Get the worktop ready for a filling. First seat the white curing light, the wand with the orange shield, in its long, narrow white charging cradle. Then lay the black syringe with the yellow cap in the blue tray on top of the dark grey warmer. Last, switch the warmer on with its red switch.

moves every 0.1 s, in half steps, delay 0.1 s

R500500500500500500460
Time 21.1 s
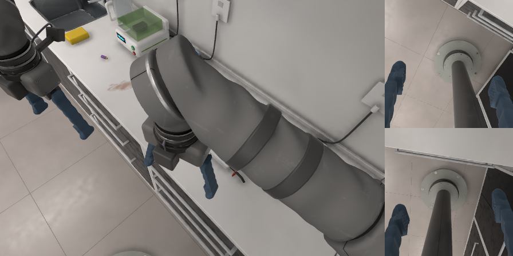C556 R496610291500600500588500452124e559568240 L430608322500600500588500452124e353567343

R507512514502514499460
R516530535505538497460
R527550556507562496500
R535564571507576493460
R538568576509582492478
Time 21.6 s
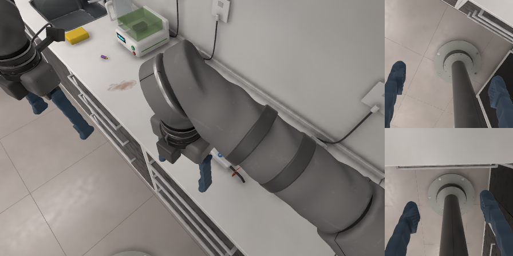C556 R499615297502600502574500433079e559571242 L430608322500600500588500452124e353567343

R540570579508584490500e484548537
R539570577507586488500e480548542
R539570577506586487500
R537570578504586488500
R539570577503586486500e465524549
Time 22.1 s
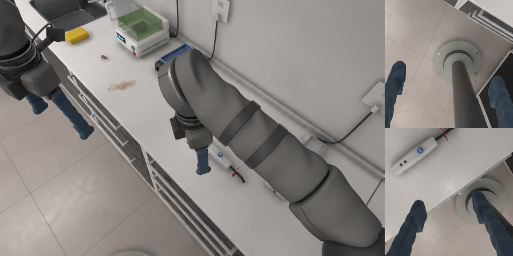C556 R508630313511599501521499402070e555580250 L430608322500600500588500452124e353567343

R539570577501586487500e460520552
R538568576500586486500e454510554
R538568576498586487500e448518559
R538570576497586488500e440524561
R536568572498582489500e434524563
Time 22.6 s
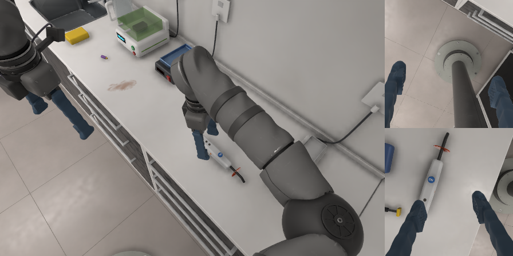C556 R516645329518598490458498409070e546584262 L430608322500600500588500452124e353567343

R532562567496576491500
R524544551497556492500
R513526530499532496500
hold
hold
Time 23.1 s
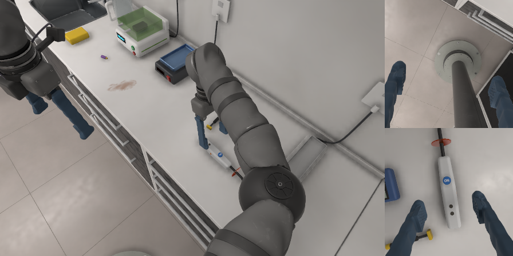C556 R521655340516596479424499436070e533589273 L430608322500600500588500452124e353567343

hold
R502522496502500499494
R506546491
R508568490
R508572490
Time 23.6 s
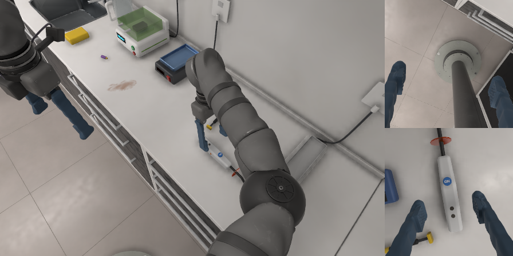C556 R522660340517597480423500436070e534591273 L430608322500600500588500452124e353567343

R506566491
R506556491
R506536494
R502518496
hold
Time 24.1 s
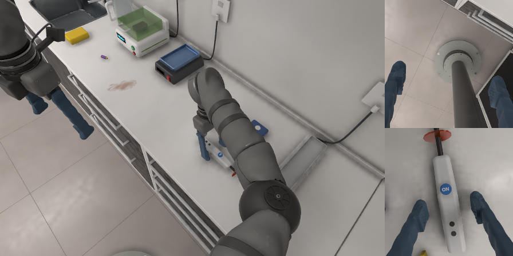C556 R523672338517597480423500436064e535599271 L430608322500600500588500452124e353567343

R500502500500500500460
R500500500500500500460
R500500500500500500460
hold
R500500500500500500460
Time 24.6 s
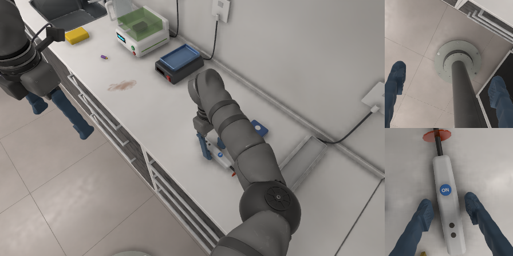C556 R523672338517597480423500436035e535599271 L430608322500600500588500452124e353567343

R500500500500500500473
hold
hold
hold
hold
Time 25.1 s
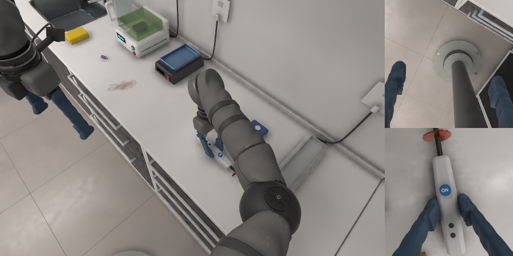C556 R523672338517597480423500436026e535599271 L430608322500600500588500452124e353567343

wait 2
R500470500
R503438501500498500500
R515404497500488500500
R531396492500476500500e528434481
R561420484500456500500
R587454476500438500500
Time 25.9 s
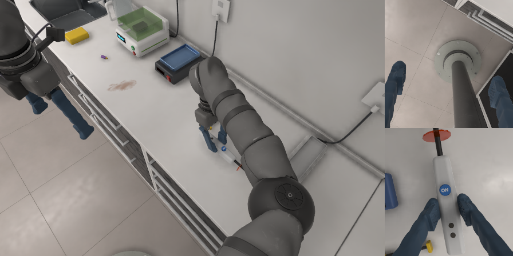C556 R525660338518597482427501431026e538591270 L430608322500600500588500452124e353567343

R606484471498424501500
R609496469497420499500
R607498470498420501500
R607498470500420500500
R607498470500420500500e560500413
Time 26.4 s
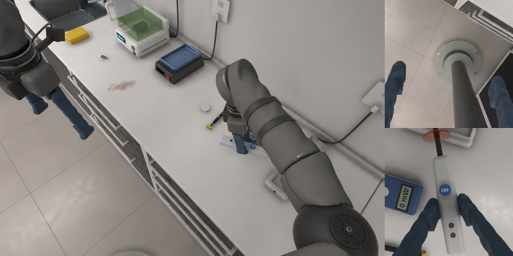C556 R546654332525597493471500404026e551585256 L430608322500600500588500452124e353567343

R607498470500420500500
R607500470499420498500
R608500472500420500500
R607500470502420499500
R604502472502422499500
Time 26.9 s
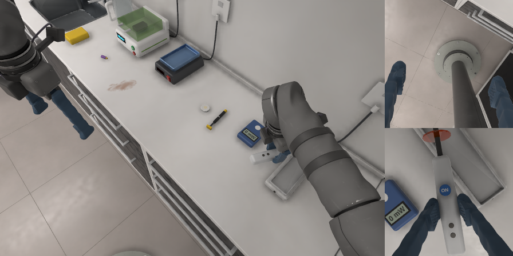C556 R569654326524597507530500405026e562584238 L430608322500600500588500452124e353567343

R584514475502436499500
R560524482499454498500
R532522491499476498500
hold
hold
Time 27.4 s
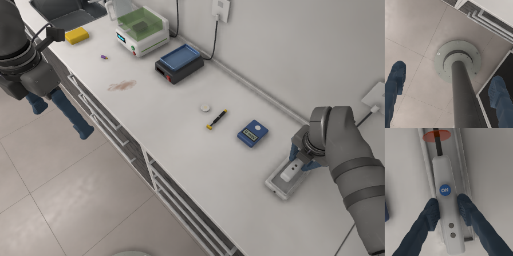C556 R585657321519597517567500426026e567586227 L430608322500600500588500452124e353567343

R500500500
hold
R500502500500498500500
R500518500
R500536500
R500546500501500502500
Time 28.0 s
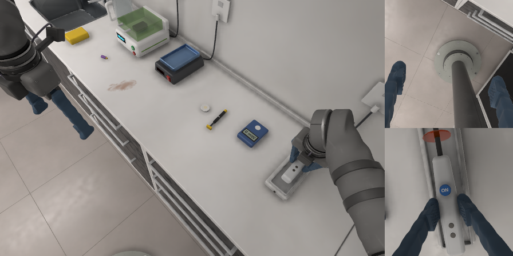C556 R586659321519597517569500427026e567587226 L430608322500600500588500452124e353567343

R500544500
R500530500
R500518500500498500524
hold
hold
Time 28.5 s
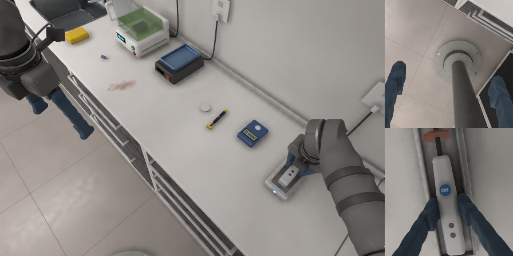C556 R586666321518597518569500427026e567591227 L430608322500600500588500452124e353567343

hold
hold
hold
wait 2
R496474498 L532518515507502496460
R493448493 L563536530516504492460
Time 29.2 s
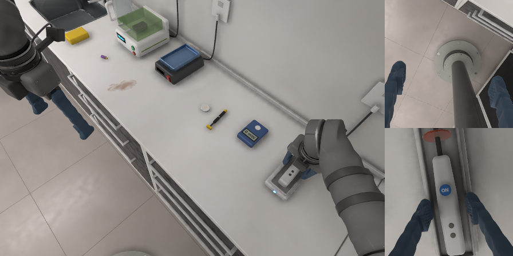C556 R586666321518597518569500428050e567591227 L430608322500600500588500452124e353567343

R487414487 L592554545523506487460
R482400480500500500530 L603558552526508485500
R475390476 L610560554527508482460
R471392474 L610562554528508481460e566538514
R472408473 L613562555528508481460e567544511
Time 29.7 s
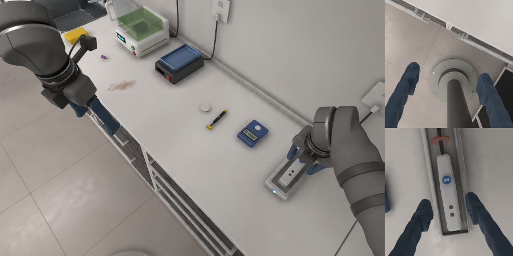C556 R583650318519596519569500428054e568583222 L447618330508599514586500449084e364571346

R477428477 L612562553528508481500
R486456486 L613562555528508481500
L612562553528508481500
L613560555527508480500
L613560555527508480500e557532496
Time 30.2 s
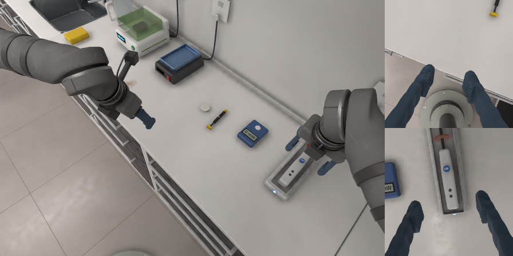C556 R578635314519596518569500428080e569576218 L471632342521593532583501444044e379580347

L612560553527508480500e558518493
L612560553527508480500e559508492
L612560553526508478500e562504488
L612560553526510478500e567500485
L612560553526510478500e572506482
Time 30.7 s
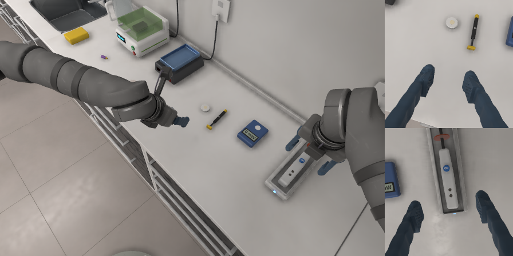C556 R578635314519597518569500428080e568576219 L495645353534582547580501440044e393584346

L609558553526510478500e576510477
L602554550525508479500e576516474
L592548545521508481500e567524475
L562530529
L532516515507504493500
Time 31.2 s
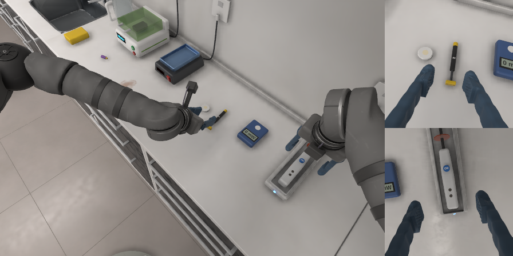C556 R578635314519597518569500428080e568576219 L517657364548566557576501435044e409586341

hold
hold
hold
hold
hold
L510520512500498500494
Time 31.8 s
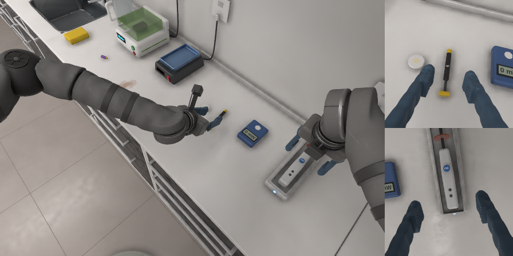C556 R578635314519597518569500428080e568576219 L521659366551563558575500434044e411588340

L520540523
L527558530
L526560533e531532482
L524554530e531528482
L522546526e525526483
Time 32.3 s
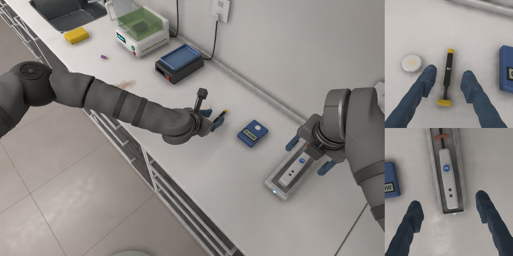C556 R578635314519597518569500428080e568576219 L526668371550563559576501435038e415594337

L515530516e515522490
Le507512496
hold
L500500500501500497462
hold
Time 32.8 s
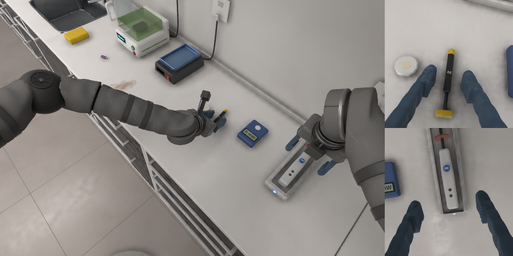C556 R578635314519597518569500428080e568576219 L528673373550563559576500435038e419597335

hold
L500500500500500500500
hold
hold
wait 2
L500470500
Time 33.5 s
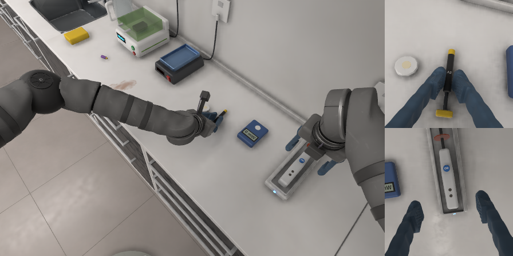C556 R578636314519597518569500428080e568576219 L528673373551563559576500435010e419598335

L500440500
L498402504
L493390512
L481392537498498501500
L466408561498496501500
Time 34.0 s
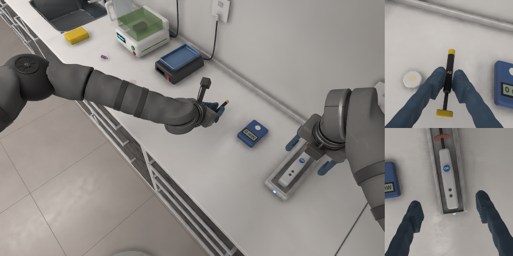C556 R579636314519597518569500428080e568576219 L528657374551562559576500435010e417589337

L452440587500494500500
L446468603500494500500
L439488612500492500500
L439496614500492500500
L436500614502492499500
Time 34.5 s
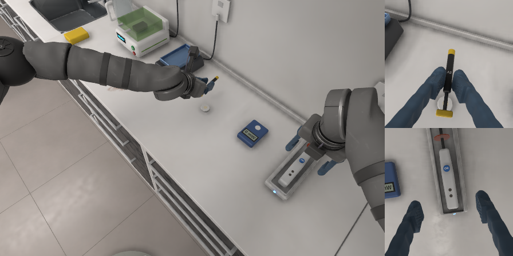C556 R579636314519597518569500428080e569576219 L517647394548563561579500438010e408581341

L437500616502492499500
L437500616500492500500
L437498616500492500500
L438500613500492500500
L436502614502492499500
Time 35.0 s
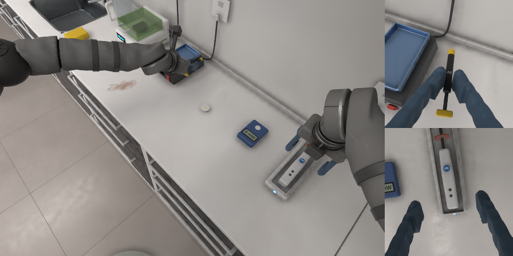C556 R578635314519597518569500428080e568576219 L504647418545563563582500443010e402584343

L437500616503492501500
L438504610503492501500
L451514590
L466526561500496500500
L483524533
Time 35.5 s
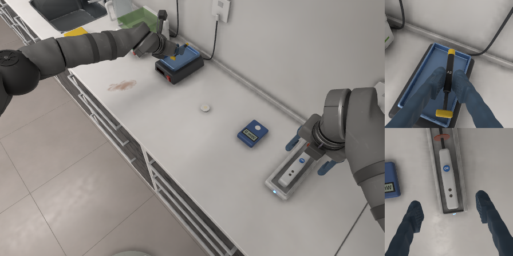C556 R578635314519597518569500428080e568576219 L492649441542563566585500447010e403591343

hold
hold
hold
L500500500500498500500
hold
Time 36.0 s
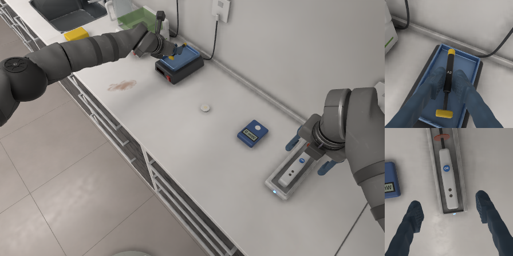C556 R578635314519597518569500428080e568576219 L490651444541563566585500447010e406595341

hold
hold
L501518502
L499538503
L499550503
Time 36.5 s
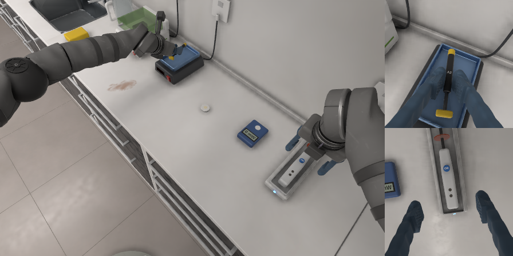C556 R578635314519597518569500428080e568576219 L490652444541563566585500448010e407595341

L499546503
L503530501
L501518502500500500518
hold
hold
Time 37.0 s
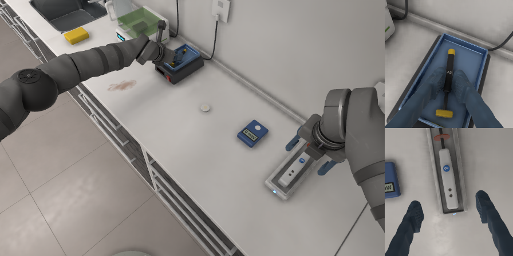C556 R578636314519597518569500428080e568576219 L490660444541563566585500448011e410601339

hold
hold
hold
L496470493
L487446484498502501471
L471438459496510505500
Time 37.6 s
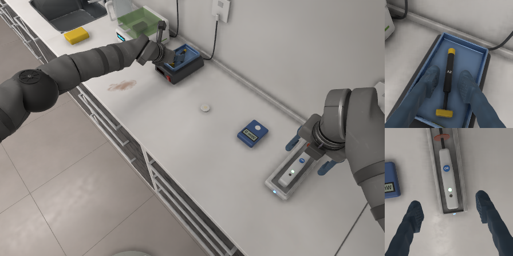C556 R579636314519597518569500428080e568576219 L490659444541563566585500448029e410600339

L455458429488518508500
L446480404485524510500
L440498391482528512500
L442518390483530514500
L445536398483530514500
